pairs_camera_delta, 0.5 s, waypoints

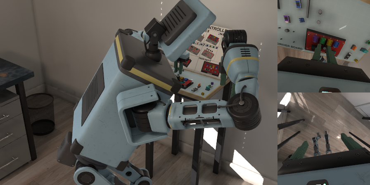R 352 -13 1381, 0 88 48, 12 48 -87, 110. L 229 -126 2032, 1 88 48, 82 27 -51, 19. Base. Camera 1757, 0 -88 -48

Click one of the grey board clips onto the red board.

R: position x=+0 y=+0 z=+0 | L: position x=+9 y=-8 z=+75 rotation rx=+0.0 ry=-0.3 rz=+0.4 grip=+7 | base forward=+0 left=+0 turn_left=+0.0
